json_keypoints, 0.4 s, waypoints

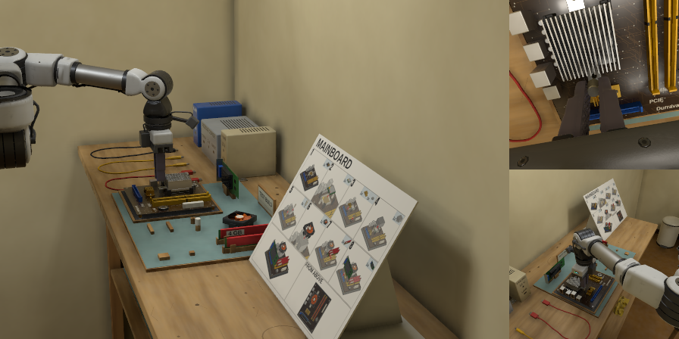R 604 206 72, 0 0 -100, 0 -100 0, 11. Camera 226 -1751 728, 29 91 -31, 95 -30 0
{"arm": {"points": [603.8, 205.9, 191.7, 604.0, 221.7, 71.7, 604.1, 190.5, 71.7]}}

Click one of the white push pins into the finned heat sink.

{"arm": {"points": [603.6, 205.6, 176.6, 604.0, 216.0, 56.6, 604.0, 195.7, 56.6]}}
